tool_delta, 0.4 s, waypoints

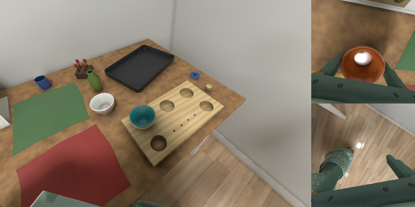R 505 175 16, 0 100 0, 98 0 -20, 110. L -574 402 84, 0 100 0, 81 0 58, 89. Base. Head 11 51. Camera 441, 0 78 62, 100 0 0

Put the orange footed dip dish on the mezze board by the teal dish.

R500500500 L502509423500500500496 B500500500
